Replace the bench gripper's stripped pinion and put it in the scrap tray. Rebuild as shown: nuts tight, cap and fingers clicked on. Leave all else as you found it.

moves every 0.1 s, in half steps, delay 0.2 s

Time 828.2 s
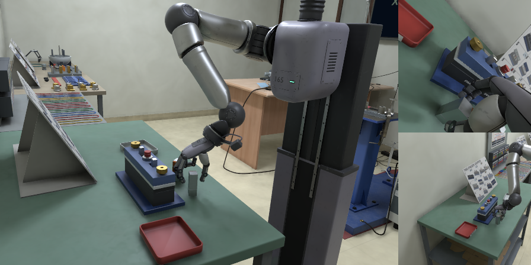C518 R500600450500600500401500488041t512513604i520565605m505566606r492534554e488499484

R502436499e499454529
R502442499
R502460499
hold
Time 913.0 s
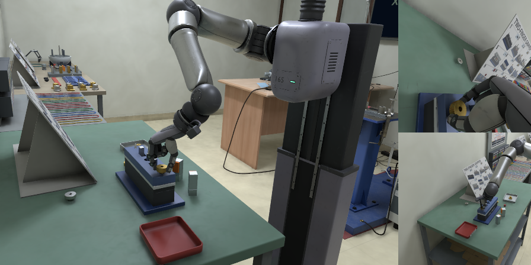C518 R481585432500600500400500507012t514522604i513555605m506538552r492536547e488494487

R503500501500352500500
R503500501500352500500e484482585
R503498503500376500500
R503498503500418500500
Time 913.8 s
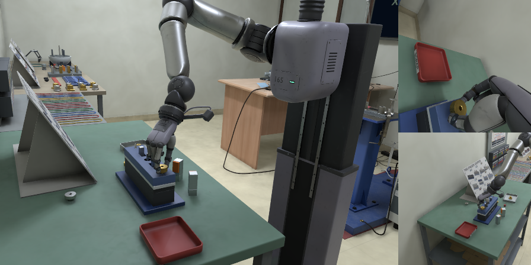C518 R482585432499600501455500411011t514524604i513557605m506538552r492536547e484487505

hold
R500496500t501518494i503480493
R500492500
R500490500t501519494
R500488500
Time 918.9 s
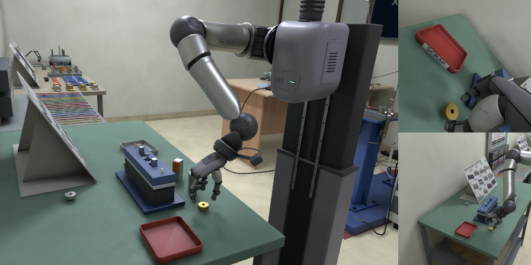C518 R508602430500600500405500469025t513514605i512565606m506537562r492534555e492506476

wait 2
Rt500499500i501502500m500500502
Rt500493501i502509501m499501514
Rt500484501i504516501m498516533
Rt500479499i505518499m499541539
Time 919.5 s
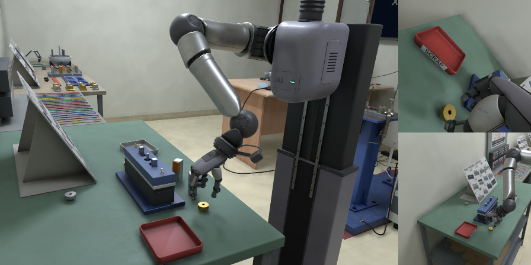C518 R508601430500600500405500469028t513512605i513568606m505536566r492534555e492506476

Rt500483498i506515498m501549528
Rm502538511
Rm501519501
hold
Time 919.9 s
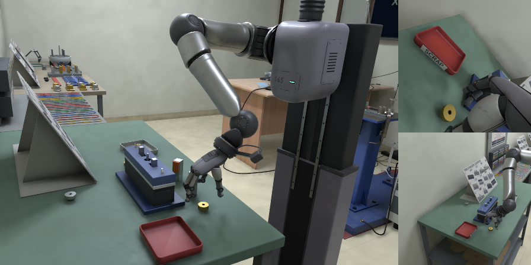C518 R508601430500600500405500469078t513492604i519587605m505578606r492534555e492506476

hold
Rt500499500
hold
R503494501t500508501i500493501m500495500
R501474502t500505502e494486511
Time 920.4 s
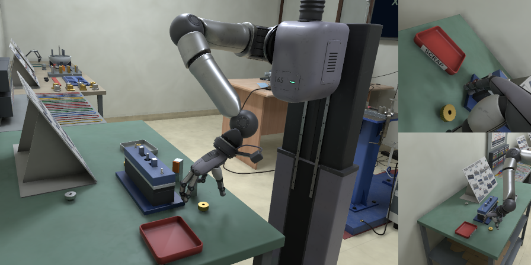C518 R508601430500600500405500469081t512489603i520589604m505590606r492534555e492506476

R497448503t500506501i500494500e492466521
R486416508m500496500e486442539
R474396515500496500500i500499500m500496500e485420556
R454390530500492500500e479414583
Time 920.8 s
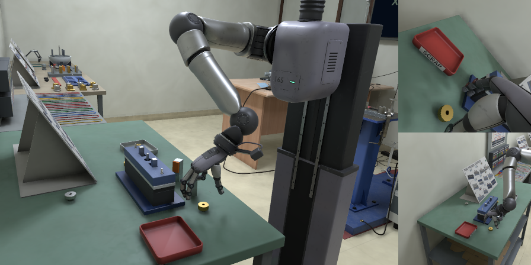C518 R507595430500600500405500469075t512495604i520581605m505584606r492534555e491501479

R436396543500490500500e475418609
R415414556500486500500t500501499
R401436564500484500500t500499500i500498500m500498500
R392460568500482500500t500506502i500496501m500495500r500500498
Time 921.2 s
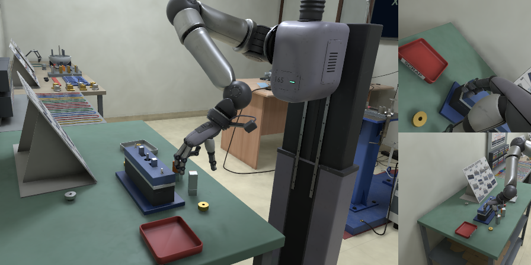C518 R500581435500600500406500466071t513497605i520581605m505581606r492534555e487489494

R388480569501482502500t500501500i500501500m500500499r499500500
R396498566501484502500i500502500m500501500r500500501
R406510560501486502500r500500501e492516599
R425520547500488500500
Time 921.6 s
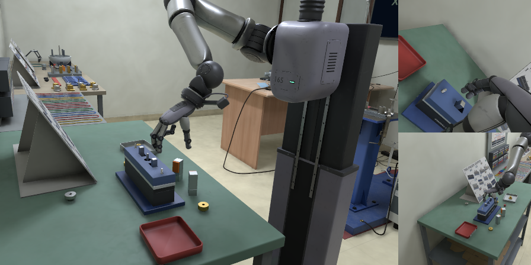C518 R483574445500600500410500457067t513500606i520579606m505579605r491534555e484485514

R445524534500492500500
R467520520
hold
hold
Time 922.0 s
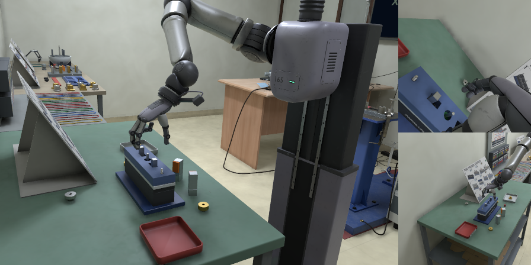C518 R471577452500600500413500451070t513498605i520581606m505580606r492534555e483488524

hold
hold
R502514499
R502530499
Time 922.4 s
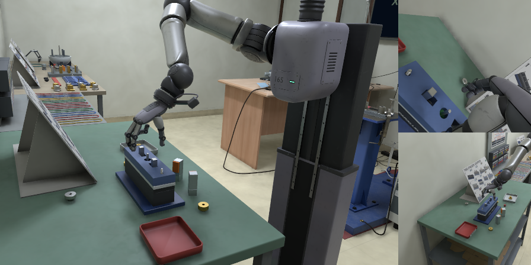C518 R470579453500600500413500451070t513498605i520581606m505580606r492534555e483488524

R504548498500498500500
R502554499
R502552499
R502542499
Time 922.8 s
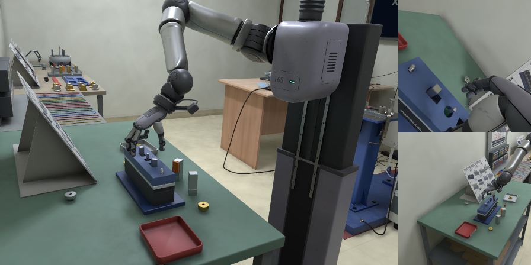C518 R470586453500600500413500451070t513498605i520581606m505580606r492534555e482492522

R504528498
hold
hold
hold
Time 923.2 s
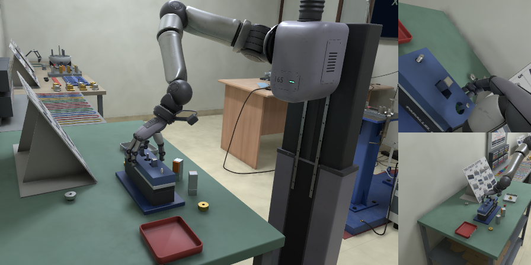C518 R470590453500600500413500450070t513498605i520581606m505580606r492534555e481495520

hold
Rt500503500i500497500m500496500
Rt500504500i500496500
Ri500496500m500496500
Rt500503500i500496500m500495500
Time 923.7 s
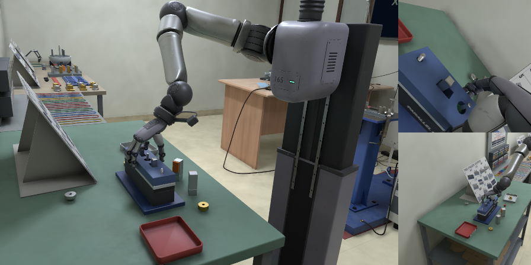C518 R470590453500600500413500450065t513501605i520578606m505578606r492534555e481495520

Rt500503500i500496500m500495500
Rt500503500i500496500m500495500
Rt500503500i500496500m500501500
Rt500504500i500498500m500498499
Rt501516499i499493500m500492498r500501498
Rt502528496i499487499m500485497r500500497
Rt502531495i499484499m500484497
Rt502532494i499482498m500483497r500500498
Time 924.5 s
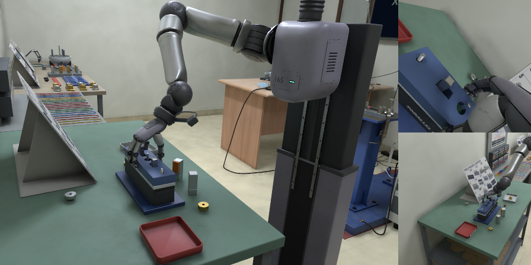C518 R470590453500600500413500450055t513506605i520573605m505573605r492534554e481495520

Rm500482497r500500498
Rt502532493r500500498
Rr500500498
hold
Rr500500498
R502496499
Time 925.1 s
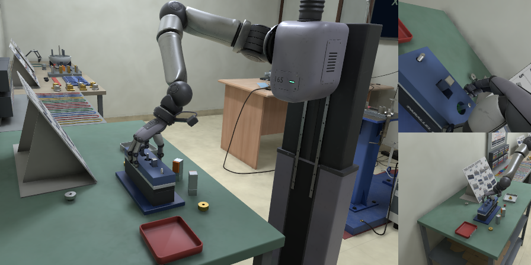C518 R470590453500600500413500450054t513506604i520572605m505572605r492534550e481495520

R502484499
R502472499r500501499
R502460499
R502454499e509474520
R504448498e510474519
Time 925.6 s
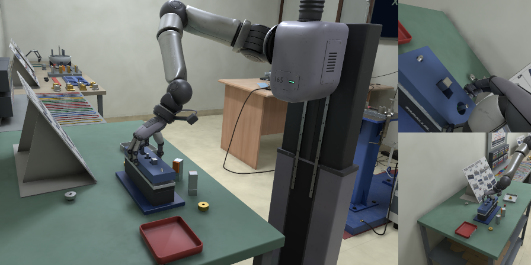C518 R469587453500600500413500450054t513506605i520572605m506572605r492535548e481493521

R502446499r500501499
R500444496501502502500
R493446490
R481456471500506500500
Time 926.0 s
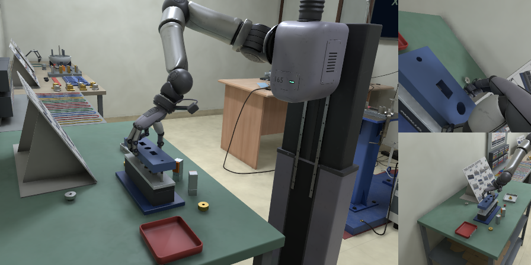C518 R469579453500600500413500451054t513506605i520572605m506572605r492536547e483489524

R462474451500510500500
R443504428500514500500
R432530412500518500500
R427556405500520500500e489556387
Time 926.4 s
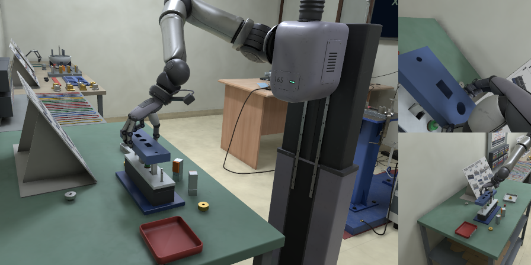C518 R463576445500600500410500456054t513506604i520572605m506572605r492536547e484486518

R428574407500520500500
R436588416498518501500
R443598428499514503500
R459598444499510503500
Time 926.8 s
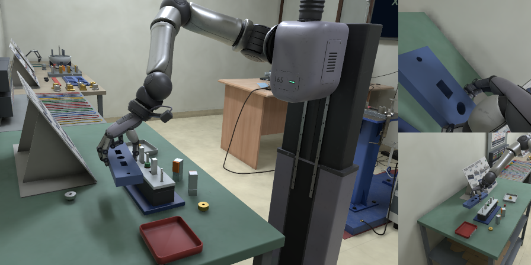C518 R452588431501600501406501465054t513506604i520572605m506572605r492536547e482496501

R470592461499508503500
R484576477
R493562488
R498542496
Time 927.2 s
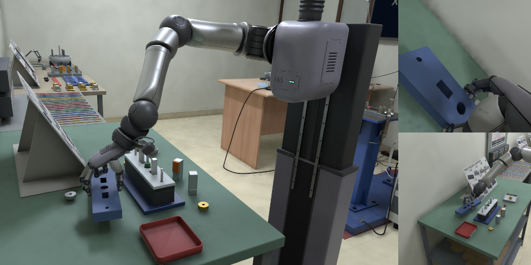C518 R447603425500600500405500469054t513506604i520572605m506572605r492536547e484509489

R502528499
hold
R503506501
hold
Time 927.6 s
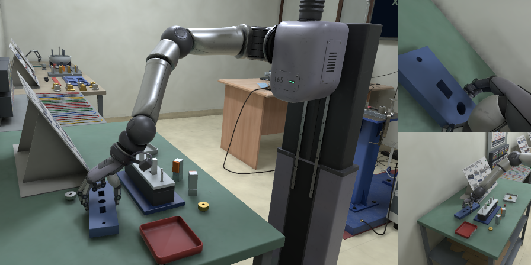C518 R446608424500600500405500469054t513506605i520572605m506572605r492536547e485514487

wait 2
Rt501517499i499491500m499491499
Rt500501500i500500501m500499500
Rt500499500i500502500m500501500
Rt500498500i500503500m500503500
Rt500497500i500504500m500504500
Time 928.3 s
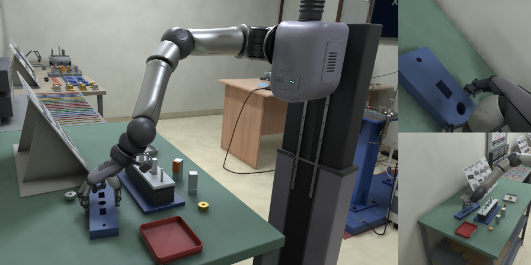C518 R446608424500600500405500469058t513504604i520574606m505574605r492536547e485514487

Rt500492500i500507500m500508500r500499502
Ri500505500m500506500r500499504
Rt500497500m500503500r500499504
R502494499t500501500i500501500r500499506
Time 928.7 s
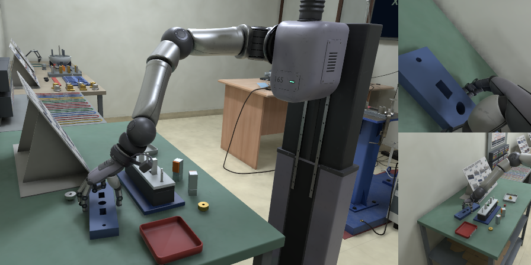C518 R446608424500600500405500469072t513496605i520580606m505581606r492535550e485514487

R502472499t500509501i499497500m500496500
R505446502t500501500i500499500m500499500
R515416515500498500500t500510501i500496501m500495500
R529398531500494500500t500497500i500501500m500501500r500500501
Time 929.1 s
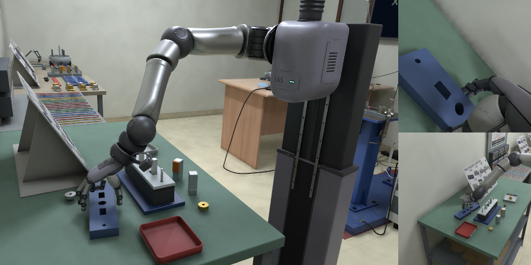C518 R446605424500600500405500469065t513501605i520579606m505579606r492534555e485512487

R547392554500488500500t500497499e485404582
R563398571500484500500i500502499e488408601
R575412585502482499500e493420612
R581426594502480499500
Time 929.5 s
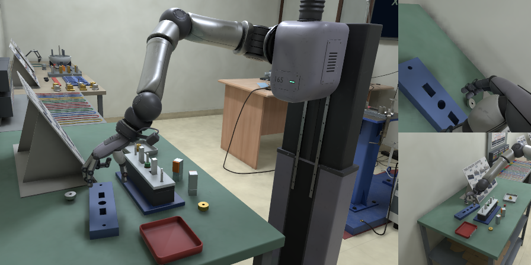C518 R453587433499600500407499464068t513499604i520580606m505579606r492534556e483498498

R582444591502480499500
R577460584499482498500
R565478572501486497500
R552492556501488497500
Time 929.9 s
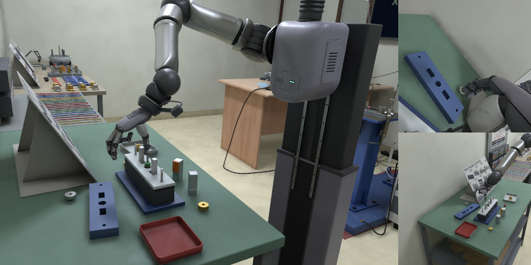C518 R463579445499600500411499455069t513498604i520580605m505579606r492534556e483488515

R535500535502492499500
hold
hold
hold
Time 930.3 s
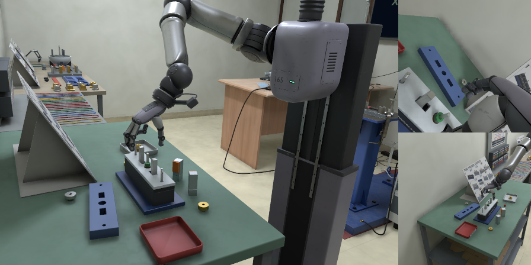C518 R470578453500600500413500451069t513498604i520580605m505579606r492534556e483487523

R503498501
hold
R503502501
R502520499
R500542500
R500564500
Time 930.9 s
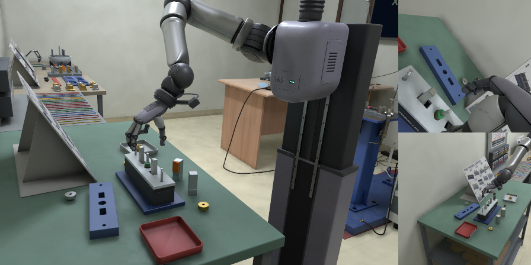C518 R470578453500600500413500451069t513498604i520580605m505579606r492534556e483488523

R502574499e482552479
R502570499
R502558499
R502536499
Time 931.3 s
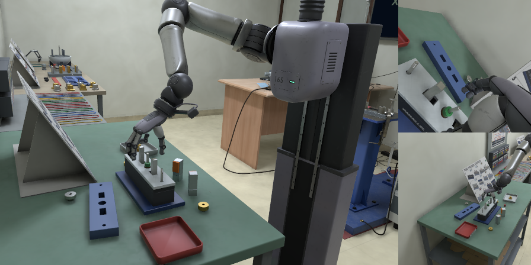C518 R470588453500600500413500451069t513498604i520580605m505580606r492534556e481494520

hold
hold
hold
hold
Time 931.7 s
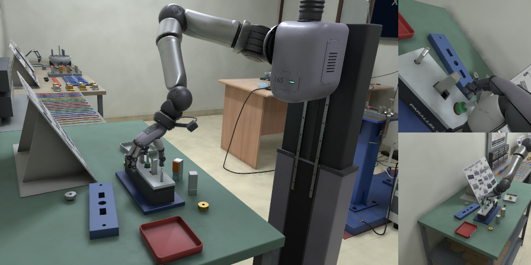C518 R470594453500600500413500451069t513498604i520580605m505580606r492534556e480498518

Rt500506500i500496500m500496500
Rt500507500i500495500
Ri500495500m500495500
Rt500506500i500495500m500495500
Rt500506500i500495500m500495500
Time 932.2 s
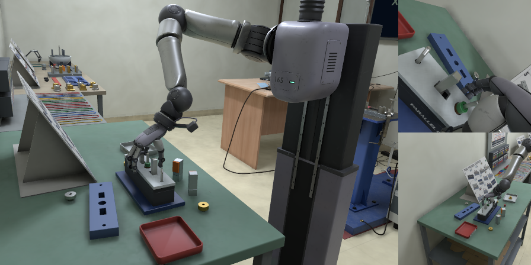C518 R470594453500600500413500451058t513505604i520575605m505575606r492534556e480498518

Rt500501500i500499500m500500499
Rt500511500i500495500m500496499r500500499
Rt501522498i499490500m500490498r500500497
Rt502531494i499485499m500485497
hold
Rt502530494i499484499m499485498r500500498
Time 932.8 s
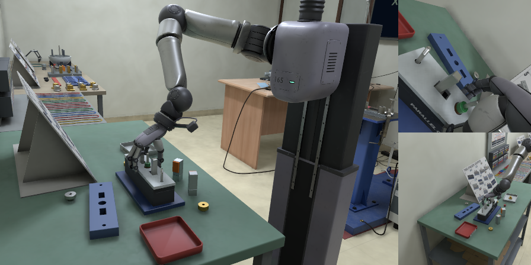C518 R470594453500600500413500451053t513508604i520573605m506573605r492534553e480498518

Rr500500498
Rr500500498
hold
Rr500500498
R502498499
R502486499
R500474500r500501498
R500462500
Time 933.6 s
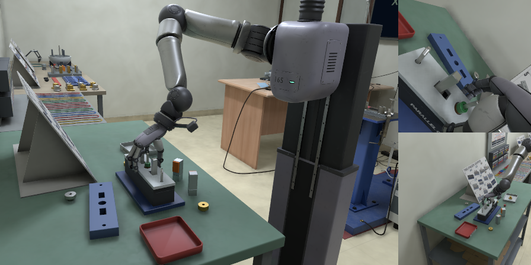C518 R470594453500600500413500451052t513508605i520573605m505573605r492534549e480498518

R502456499
R502454499
R501454497m500485497r500501499
R502452499
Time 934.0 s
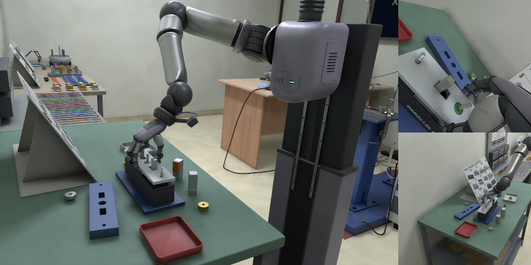C518 R470589453500600500413500451052t513508605i520573605m505573605r492535548e481493520

R501452497
R496454491500502500500e509476511
R484460478500504500500
R467472458500508500500
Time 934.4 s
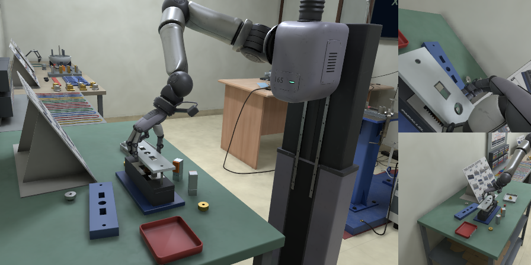C518 R469582453500600500413500451052t513508605i520573605m505573605r492536547e483489522

R449488437500512500500
R436508416500518500500
R426526403500520500500
R423542400500520500500
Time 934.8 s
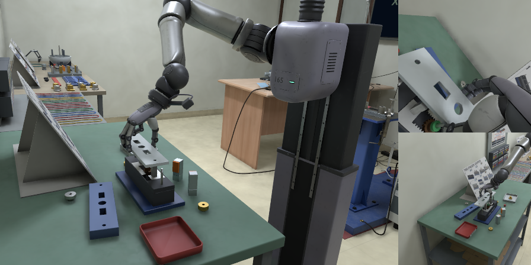C518 R464578447500600500411500455052t513508605i520573605m505573605r492536547e483488515

R427556405498518501500e500568393
R438566420498516501500e502580408
R454572437499514503500
R469568459
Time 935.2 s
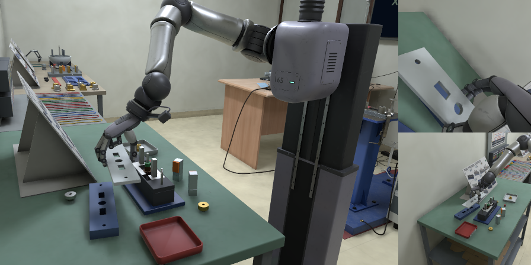C518 R451586430501600500406501465052t513508605i520573605m505573605r492536547e483496498

R484560477499506503500
R493540490
hold
hold
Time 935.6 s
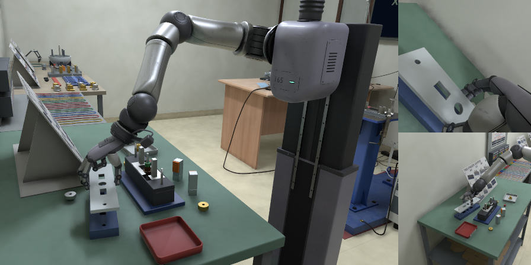C518 R447596425500600500405500469052t513508605i520573605m505573605r492536547e484506490

hold
hold
hold
R503514501
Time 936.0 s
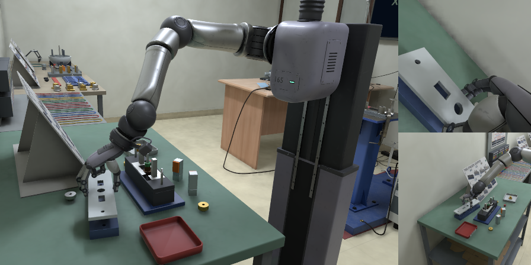C518 R446598424500600500405500470052t513508605i520573605m505573605r492536547e484507489

R503528501
R503536501
R503532501
R503522501
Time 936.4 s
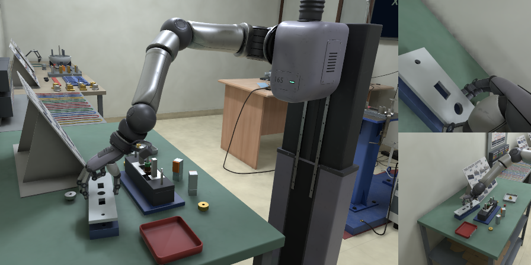C518 R446602425500600500405500470052t513508605i520573605m505573605r492536547e485509488

R503510501
hold
hold
hold
